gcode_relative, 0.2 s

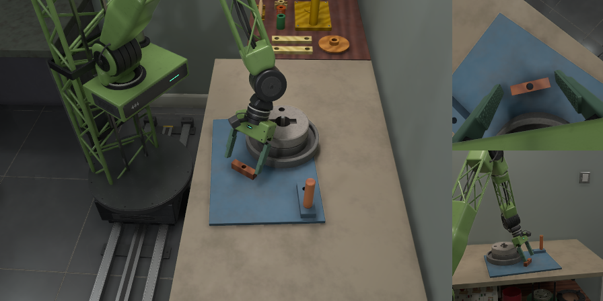R 716 -114 61, 0 -47 -88, -100 0 0, 98. Base. Camera 1260 -788 995, -47 52 -71, 78 63 -5

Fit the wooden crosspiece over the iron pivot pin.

G91 G1 X-0.5 Y-0.1 Z-12.6
